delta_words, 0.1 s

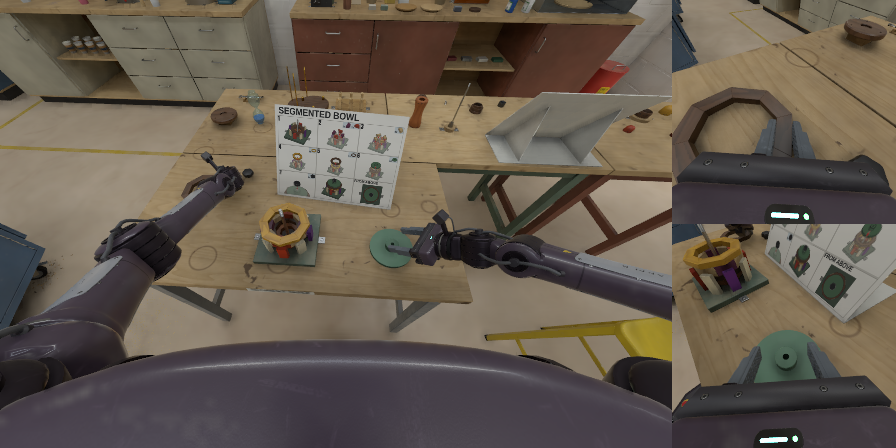R 185 570 327, -63 62 48, 60 0 80, 66. L -452 624 625, -58 57 58, 70 -1 71, 22. Base. Head 0 56. Camera 642, 0 83 56, 100 0 0

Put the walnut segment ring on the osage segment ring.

R right 0 L right 1 up 4 close 22 B500500500 E499500
